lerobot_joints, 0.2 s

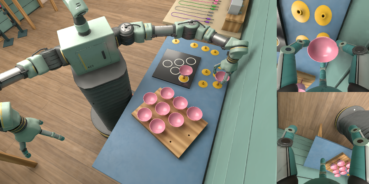R joints 122 58 -102 105 -114 126 58, 437 -329 289, 0 0 -100, -57 82 0, 142, tips 0 -82 147, 71 41 147, -71 41 147. L joints 79 75 -77 52 -129 110 23, 406 700 95, 0 0 -100, 14 99 -1, 78, tips 0 47 146, 41 -23 147, -41 -24 147. Torso joints 288. Base. Camera 808 15 952, -52 15 -84, 39 92 -8
{"right_j1.pos": 122.2, "right_j2.pos": 57.9, "right_j3.pos": -101.6, "right_j4.pos": 105.1, "right_j5.pos": -113.8, "right_j6.pos": 125.5, "right_j7.pos": 58.4, "right_grip.pos": 100, "right_thumb_x.pos": 0.0, "right_thumb_y.pos": -81.8, "right_thumb_z.pos": 146.7, "right_index_x.pos": 70.7, "right_index_y.pos": 40.8, "right_index_z.pos": 146.7, "right_middle_x.pos": -70.7, "right_middle_y.pos": 40.8, "right_middle_z.pos": 146.7, "left_j1.pos": 78.8, "left_j2.pos": 75.4, "left_j3.pos": -77.0, "left_j4.pos": 52.4, "left_j5.pos": -128.8, "left_j6.pos": 109.7, "left_j7.pos": 23.5, "left_grip.pos": 55, "left_thumb_x.pos": 0.0, "left_thumb_y.pos": 47.1, "left_thumb_z.pos": 146.4, "left_index_x.pos": 40.6, "left_index_y.pos": -23.0, "left_index_z.pos": 146.5, "left_middle_x.pos": -40.7, "left_middle_y.pos": -23.6, "left_middle_z.pos": 146.6, "t1.pos": 287.6, "forward.pos": 0.0, "left.pos": 0.0, "turn_left.pos": 0.0}

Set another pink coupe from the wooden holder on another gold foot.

{"right_j1.pos": 122.2, "right_j2.pos": 57.9, "right_j3.pos": -101.6, "right_j4.pos": 105.1, "right_j5.pos": -113.8, "right_j6.pos": 125.5, "right_j7.pos": 58.4, "right_grip.pos": 100, "right_thumb_x.pos": 0.0, "right_thumb_y.pos": -81.8, "right_thumb_z.pos": 146.7, "right_index_x.pos": 70.7, "right_index_y.pos": 40.8, "right_index_z.pos": 146.8, "right_middle_x.pos": -70.7, "right_middle_y.pos": 40.8, "right_middle_z.pos": 146.8, "left_j1.pos": 75.2, "left_j2.pos": 74.9, "left_j3.pos": -76.2, "left_j4.pos": 51.6, "left_j5.pos": -126.0, "left_j6.pos": 105.8, "left_j7.pos": 25.0, "left_grip.pos": 57, "left_thumb_x.pos": 0.0, "left_thumb_y.pos": 49.6, "left_thumb_z.pos": 146.4, "left_index_x.pos": 42.1, "left_index_y.pos": -24.4, "left_index_z.pos": 146.5, "left_middle_x.pos": -42.8, "left_middle_y.pos": -24.6, "left_middle_z.pos": 146.6, "t1.pos": 287.6, "forward.pos": 0.1, "left.pos": -0.1, "turn_left.pos": 0.0}
